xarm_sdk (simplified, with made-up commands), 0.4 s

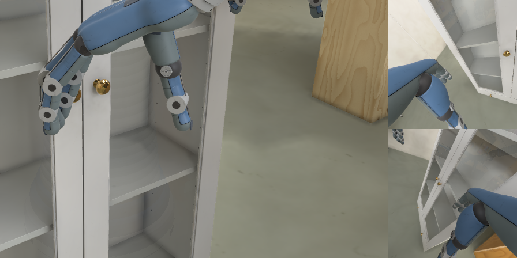R 502 -328 1203, 0 0 -100, 100 0 0, 154, tips 26 -17 196, 37 167 199, 7 168 200, -22 168 194. L 791 237 1187, 0 0 -100, -100 0 0, 154, tips 26 17 196, 37 -167 199, 7 -168 200, -22 -168 194. Camera 706 1098 1618, -3 -89 -46, -100 -1 7
right.set_servo_cartesian([502.1, -328.5, 1202.6, -180.0, -0.1, 90.0])
right.set_gripper_position(850)
right.move_thumb(26.3, -17.3, 196.4)
right.move_index(37.1, 167.0, 198.5)
right.move_middle(7.0, 167.8, 199.6)
right.move_ring(-22.1, 168.4, 193.7)
left.set_servo_cartesian([791.2, 237.0, 1187.1, 179.9, 0.0, -90.0])
left.set_gripper_position(850)
left.move_thumb(26.5, 17.0, 196.5)
left.move_index(37.1, -166.6, 198.6)
left.move_middle(7.1, -167.6, 199.6)
left.move_ring(-22.1, -168.4, 193.7)

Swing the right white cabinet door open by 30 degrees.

right.set_servo_cartesian([483.5, -327.0, 1195.9, -177.2, -0.3, 89.9])
left.set_servo_cartesian([791.4, 207.4, 1175.7, 185.3, -1.1, -93.5])
left.set_gripper_position(669)
left.move_thumb(26.7, -2.6, 198.0)
left.move_index(37.0, -145.7, 199.7)
left.move_middle(7.1, -147.8, 199.5)
left.move_ring(-22.0, -148.4, 193.7)
